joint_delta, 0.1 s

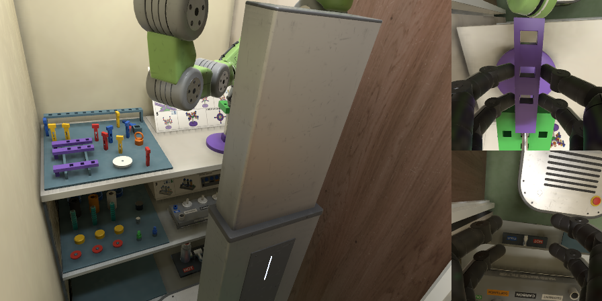R joints -4 -16 -3 81 155 88 58, 215 -186 665, -21 0 -98, -17 99 3, 50, tips 18 -33 147, 18 33 147, -18 33 147, -18 -33 147. L joints -53 8 65 36 126 140 85, 379 -199 1048, 0 0 -100, 6 100 0, 22, tips 18 19 146, 18 -19 146, -18 -19 146, -18 19 147. Torso joints 832. Base. Camera -535 403 1469, 74 -46 -49, -46 -88 13

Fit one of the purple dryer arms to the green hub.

R500500500500500500500501i500500500m500500500r500499500 L500500500500500500500503t500501500i500498500m500498500r500501500 B500500500
